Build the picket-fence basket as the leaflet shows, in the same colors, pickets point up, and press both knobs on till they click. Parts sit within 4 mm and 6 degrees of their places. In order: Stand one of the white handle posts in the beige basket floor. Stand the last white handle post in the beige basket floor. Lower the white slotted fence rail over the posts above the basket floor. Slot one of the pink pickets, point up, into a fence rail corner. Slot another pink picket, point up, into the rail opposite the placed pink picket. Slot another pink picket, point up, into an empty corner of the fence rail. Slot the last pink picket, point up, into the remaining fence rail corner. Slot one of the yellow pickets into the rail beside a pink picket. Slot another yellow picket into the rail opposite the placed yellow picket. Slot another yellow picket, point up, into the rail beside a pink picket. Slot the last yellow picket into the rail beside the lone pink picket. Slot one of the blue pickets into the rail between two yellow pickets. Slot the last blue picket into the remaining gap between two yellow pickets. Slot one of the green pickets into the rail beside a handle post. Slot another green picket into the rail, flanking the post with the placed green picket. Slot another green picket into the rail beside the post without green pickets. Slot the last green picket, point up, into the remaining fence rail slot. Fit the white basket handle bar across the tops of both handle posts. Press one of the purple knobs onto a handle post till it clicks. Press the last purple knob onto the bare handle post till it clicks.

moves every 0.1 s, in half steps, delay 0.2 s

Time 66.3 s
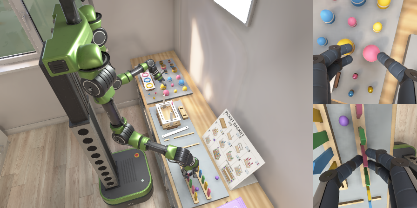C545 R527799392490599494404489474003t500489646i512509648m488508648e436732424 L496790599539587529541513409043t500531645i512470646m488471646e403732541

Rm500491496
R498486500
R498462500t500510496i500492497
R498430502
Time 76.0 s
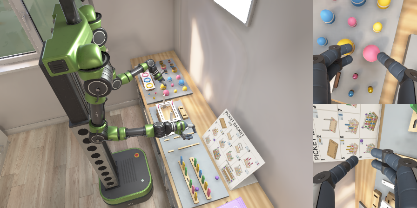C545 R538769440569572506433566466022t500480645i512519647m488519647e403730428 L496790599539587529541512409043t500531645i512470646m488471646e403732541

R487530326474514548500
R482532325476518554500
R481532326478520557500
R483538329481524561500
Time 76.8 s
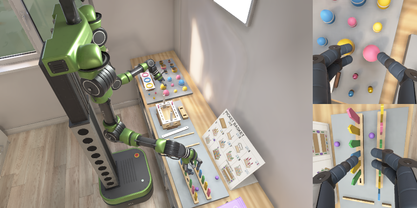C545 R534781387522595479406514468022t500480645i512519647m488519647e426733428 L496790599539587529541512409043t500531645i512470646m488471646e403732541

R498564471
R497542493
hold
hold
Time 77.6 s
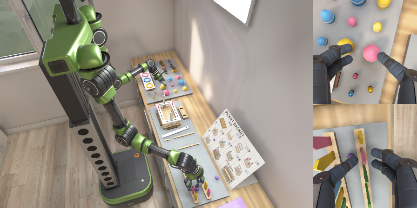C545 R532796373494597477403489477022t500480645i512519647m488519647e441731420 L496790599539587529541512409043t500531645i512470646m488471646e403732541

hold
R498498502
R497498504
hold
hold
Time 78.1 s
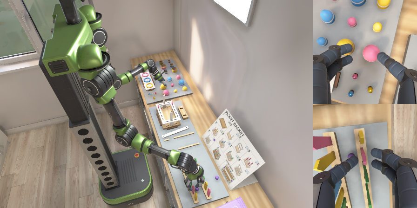C545 R532796373494597477403489477022t500480645i512519647m488519647e441731420 L496790599539587529541513409043t500531645i512470646m488471646e403732541

hold
R498512500t500502501i500497500m500497500
R498522500t500504501i500495500m500494500
R498520500498498500500t500505500i500495500
R498510500t500506500i500494500m500494500
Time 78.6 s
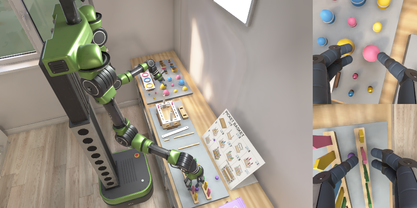C545 R532797373494597477403489477020t500481646i512518647m488518647e441731420 L496790599539587529541513409043t500531645i512470646m488471646e403732541

Rt500506500i500494500m500494500
Rt500506500i500494500m500494500
Rt500506500i500494500m500494500
Ri500494500m500494500
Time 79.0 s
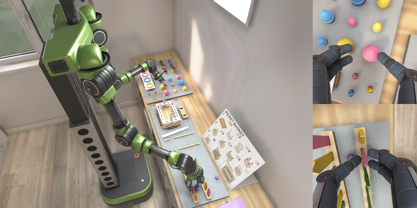C545 R532799373495597476404489476008t500486646i512512647m488512647e441731420 L496790599539587529541513409043t500531645i512470646m488471646e403732541

Rt500504498i500497498m500497498
Rt500508496i500495497m500494497
Rt500512493i500492495m500492495
Rt500512494m500491496
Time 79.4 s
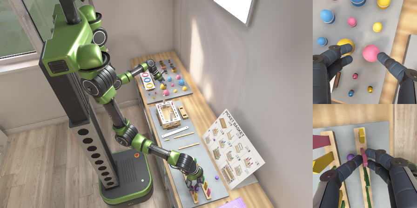C545 R532799373495597476404489476002t500489646i512509647m488508647e441731420 L496790599539587529541513409043t500531645i512470646m488471646e403732541

R498484500t500511495
R498460500t500510496
R500424502
R501392506
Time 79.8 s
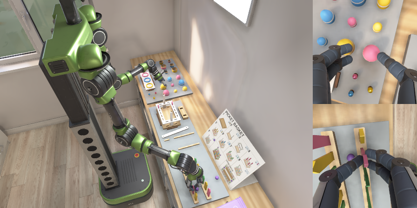C545 R532798373495597476404489476001t500490645i512509646m488508647e441731420 L496790599539587529541513409043t500531645i512470646m488471646e403732541

R503372517499498484500
R505366534496492458500
R510376561494484433500
R517390594494478421500
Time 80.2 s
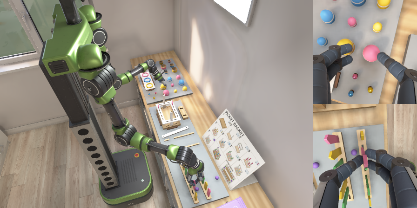C545 R533781375499597476403493475001t500490645i512509646m488508647e440731421 L496790599539587529541513409043t500531645i512470646m488471646e403732541

R527412624499476418500
R536442649508476422500
R542468660513480429500
R541488664519486439500
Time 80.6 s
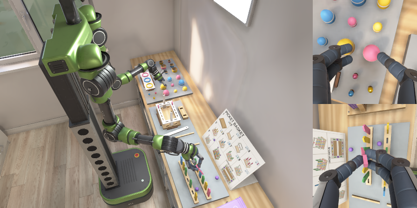C545 R539762394548585478415538462001t500490645i512509646m488508647e418732431 L496790599539587529541512409043t500531645i512470646m488471646e403732541

R534498652519494449500
R523502634520500461500
R514502617518502471500
R507502614519504479500
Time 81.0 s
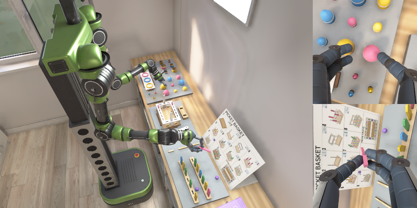C545 R546760420573567489434566463001t500490645i512509646m488508647e408731430 L496790599539587529541513409043t500531645i512470646m488471646e404732541

R503502623517506485500
R498502628518508492500
R490502627516508499500
R483504619517508508500
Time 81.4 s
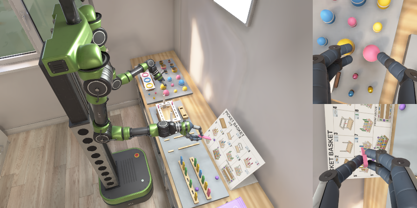C545 R547760438579561492440574471001t500490645i512509646m488508647e407731426 L496790599539587529541513409043t500531645i512470646m488471646e403732541

R473508621515510515500
R465508628514512523500
R458510634511512533500
R451510637509510543500
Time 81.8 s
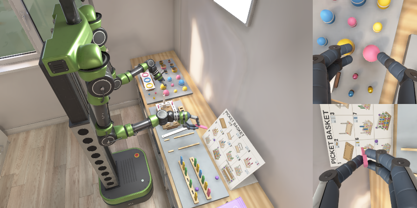C545 R544761461575566493434573483001t500490645i512509646m488508647e414732422 L496790599539587529541513409043t500531645i512470646m488471646e403732541

R446508640506506550500
R440506641502502558500
R436506642497496565500
R431510637494492570500
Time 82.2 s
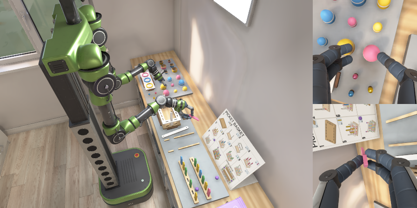C545 R535763485555583493417554489001t500490645i512509646m488508647e426733429 L496790599539587529541513409043t500531645i512470646m488471646e403732541

R433522627485486572500
R439536614479484573500
R454550584474486566500
R470558557474490554500
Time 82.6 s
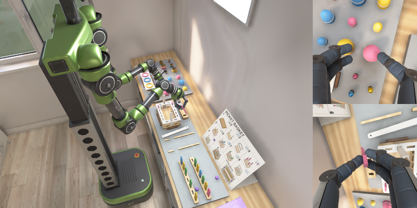C545 R523768507518598488403516481001t500490645i512509646m488508647e440730445 L496790599539587529541512409043t500531645i512470646m488471646e403732541

R484558525482496535500
R492552507
R496534497
R497518495
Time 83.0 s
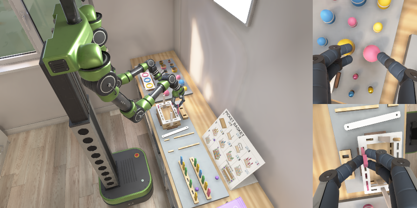C545 R519776514495597476403489476001t500490645i512509646m488508647e449725456 L496790599539588529541512409043t500531645i512470646m488471646e403732541

hold
hold
hold
hold
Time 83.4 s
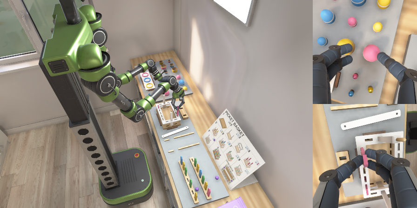C545 R519780514494597477403488477001t500490645i512509646m488508647e449725457 L496790599539587529541512409043t500531645i512470646m488471646e403732540

hold
R499498496
R499498494
hold
Ri500492497m500490496
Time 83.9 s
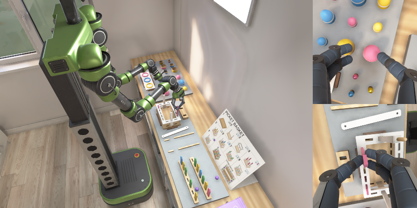C545 R519780514494597477403489477001t500490645i512509646m488508647e449725456 L496790599539587529541512409043t500531645i512470646m488471646e403732541

hold
hold
R498500502502496500500
R497500504502494500500
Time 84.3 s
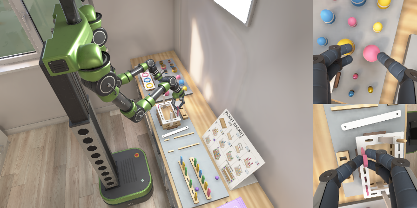C545 R519780514494597477403489477001t500490645i512509646m488508647e449725456 L496790599539587529541512409043t500531645i512470646m488471646e403732541

R497504504
R498508502502498500500
R498516500
R498526498
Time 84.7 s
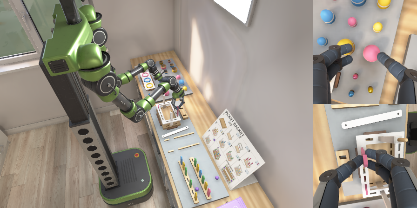C545 R519780514495597477404489474001t500490645i512509646m488508647e449725456 L496790599539587529541512409043t500531645i512470646m488471646e403732541

R496544497
R496558497
R498560498
R498552498
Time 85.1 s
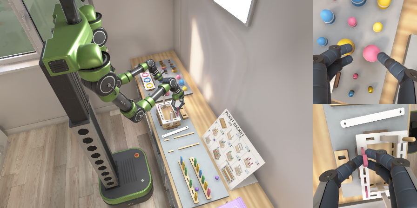C545 R519784515494597478404488474001t500490645i512509646m488508647e449725456 L496790599539587529541512409043t500531645i512470646m488471646e403732541

R498540498
R498532498
R498526498
R498522498
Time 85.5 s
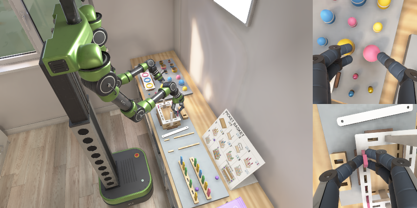C545 R519794514494597478404488474001t500490645i512509646m488508647e450725457 L496790599539587529541512409043t500531645i512470646m488471646e403732541

R498514498
R498508498
hold
hold
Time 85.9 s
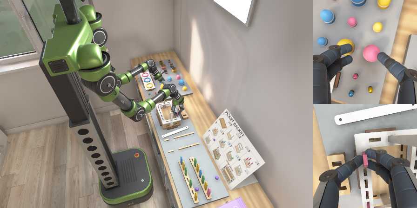C545 R519798514494597478404488474001t500490645i512509646m488508647e450724457 L496790599539587529541512409043t500531645i512470646m488471646e403732541

hold
Rt500507497i500494498m500493497
R498500498t500503499i500498499m500498499
R498502498t500499500i500501500m500501500
R498498498t500498500i500502500m500502500
R498474498t500497500i500503500m500503500
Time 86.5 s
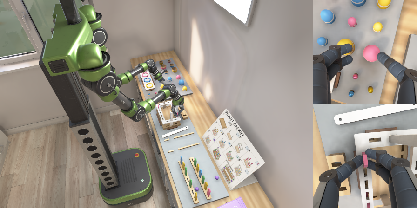C545 R519798515494597478404488474002t500490645i512509647m488508647e450724457 L496790599539587529541512409043t500531645i512470646m488471646e403732541

R500446498t500496500i500504500m500504500
R505420495506500493500t500492500i500508500m500509500
R514408493512502482500
R539406482520504463500
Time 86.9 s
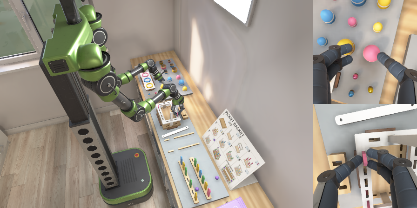C545 R519795515494597478404489474008t500487646i512512647m488511647e450725457 L496790599539587529541512409043t500531645i512470646m488471646e403732541

R566412467526508446500
R585432436526512434500
R589456404523514431500
R574476372516510432500
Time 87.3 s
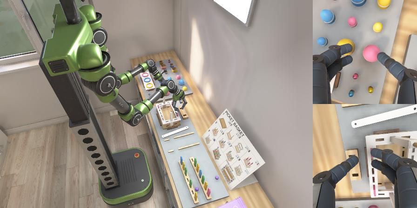C545 R525780513511599487403507476022t500480646i512519647m488519647e445728450 L496790599539587529541512409043t500531645i512470646m488471646e403732541

R551486351509504437500
R530492339504498442500
R516496334500494449500
R510498333497490456500
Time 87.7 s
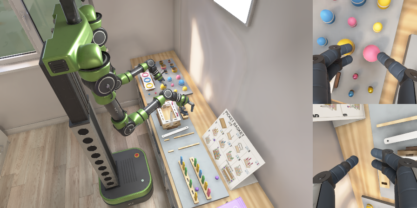C545 R539774495547588496412545485022t500480646i512519647m488519647e434732436 L496790599539587529541512409043t500531645i512470646m488471646e403732541

R506500336491488465500
R505502348489490475500
R505504360489492485500
R507504369489494494500
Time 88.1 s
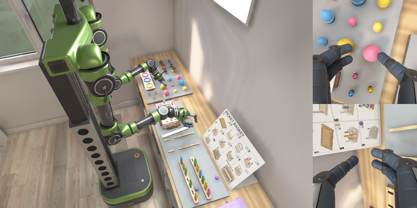C545 R542773467568573498428567481022t500480646i512519647m488519647e417732423 L496790599539587529541512409043t500531645i512470646m488471646e403732541

R510506365488496500500
R512506364487496505500
R514506364485498511500
R514508366486500518500
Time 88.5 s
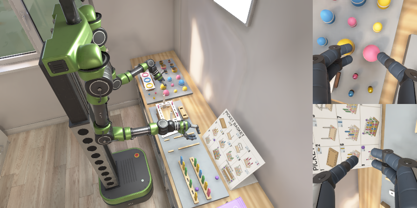C545 R544774441573569496433569472022t500480646i512519647m488519647e408731426 L496790599539587529541512409043t500531645i512470646m488471646e403732541

R517514361484502525500
R519516351485502534500
R523518343485504542500
R524520337488508549500
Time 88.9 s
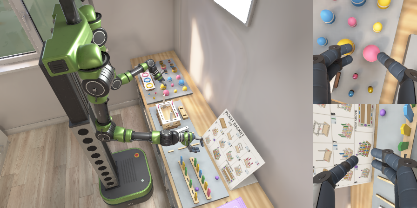C545 R547775421567574492428562467022t500480646i512519647m488519647e412732429 L496790599539587529541512409043t500531645i512470646m488471646e403732541

R526524338490512555500
R525528340491514562500
R525536352496516567500
R523544370500516569500
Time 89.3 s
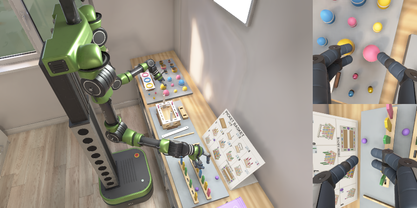C545 R550779395546588485414539466022t500480646i512519647m488519647e429733427 L496790599539587529541512409043t500531645i512470646m488471646e403732541

R518552404503514562500
R513556439505510552500
R504556470503506533500
R500550490
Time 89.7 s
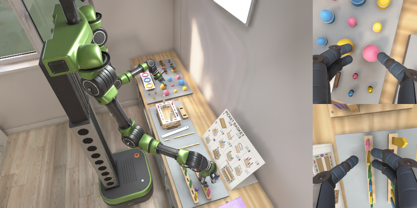C545 R554787372508598482404503474022t500480646i512519647m488519647e454727414 L496790599539587529541513409043t500531645i512470646m488471646e403732541

R496534499
hold
hold
hold
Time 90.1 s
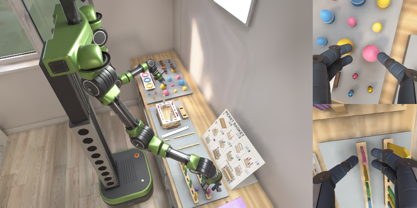C545 R554796368493598483404489476022t500480646i512519647m488519647e465722409 L496790599539587529541513409043t500531645i512470646m488471646e403732540

hold
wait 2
R497498504
hold
R497498504
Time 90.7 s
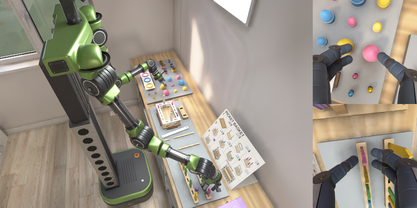C545 R554796368493598483404489476022t500480646i512519647m488519647e464722409 L496790599539587529541513409043t500531645i512470646m488471646e403732541

hold
hold
R497510504t500505500i500495500m500494500
R497518505502498500500
R497518505t500505500i500495500m500494500
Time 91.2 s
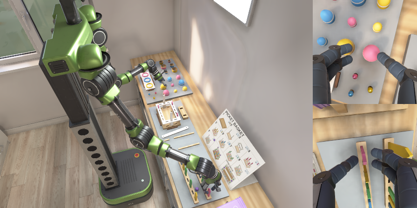C545 R554796368493598483404489476022t500480646i512519647m488519647e464722410 L496790599539587529541513409043t500531645i512470646m488471646e403732541

Rt500505500i500495500m500494500
R498502500500500500500t500505500i500495500m500494500
Rt500505500i500495500m500494500
Rt500505500i500494500m500494500
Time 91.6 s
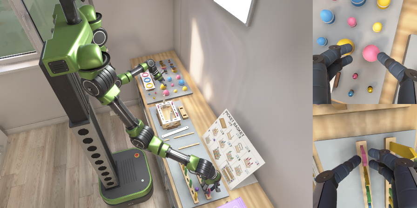C545 R554799369493598484404489475011t500485646i512514647m488513647e465722409 L496790599539587529541513409043t500531645i512470646m488471646e403732541

R498498502t500501500i500494500m500497500
Rt500503499i500498499m500497499
Rt500507496i500496497m500494496
Rt500512494i500494496m500491495
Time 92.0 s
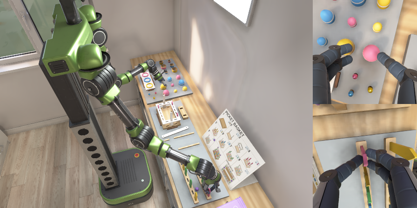C545 R554799369493598484404489475003t500488646i512509648m488508648e465722409 L496790599539587529541513409043t500531645i512470646m488471646e403732541

Ri500492496
R498486500m500491496
R498464500t500510496
R500434502
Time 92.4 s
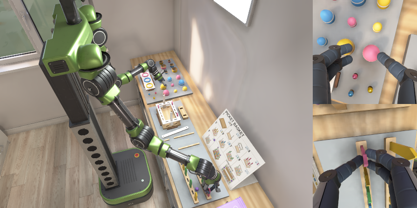C545 R554799369493598484404489475001t500490645i512509646m488508647e465722409 L496790599539587529541513409043t500531645i512470646m488471646e403732541

R497406504
R496392509498500491500
R493390515495498476500
R489398532493496458500
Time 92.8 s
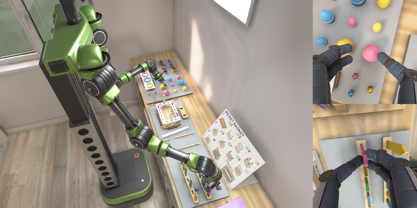C545 R554789369493598484404489475001t500490645i512509646m488508647e462723411 L496790599539587529541513409043t500531645i512470646m488471646e403732541

R484402548492492441500
R478410575492488429500
R472420603496486423500
R469440628501488427500
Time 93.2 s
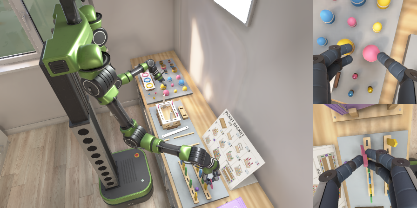C545 R553771375518596480405512473001t500490645i512509646m488508647e446730419 L496790599539587529541513409043t500531645i512470646m488471646e403732540

R469462647508490432500
R470484653512492441500
R470502653517496450500
R469514647519500459500
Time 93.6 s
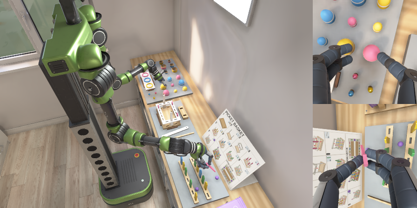C545 R550762393552583482417545467001t500490645i512509646m488508647e426733427 L496790599539587529541513409043t500531645i512470646m488471646e403732541

R469518641521504468500
R465520636519506477500
R460520635519506486500
R456514634518506492500
